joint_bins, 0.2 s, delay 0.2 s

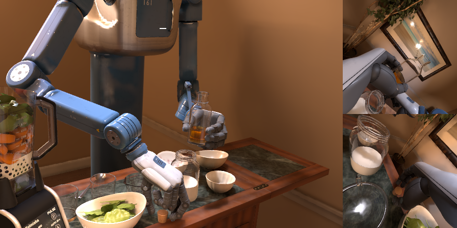R joints 21 41 -33 85 61 -50 -26, 724 -325 945, 0 0 -100, 76 65 0, 46, tips 21 33 176, 34 100 178, 9 101 178, -14 57 94, -30 55 84. L joints 4 2 -40 96 -62 -19 155, 698 -182 1169, 50 -87 0, -87 -50 0, 51, tips 22 -28 176, 29 -101 178, 5 -101 178, -18 -101 173, -33 -68 147. Torso joints 693. Camera 1509 -935 1551, -75 59 -29, 60 79 6

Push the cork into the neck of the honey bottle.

128 128 128 128 128 128 128 87 128 128 128 128 128 128 128 128 128 128 128 128 128 128 128 128 128 128 128 128 128 128 69 128 128 128 128 128 128 128 128 128 128 128 128 128 128 128 128
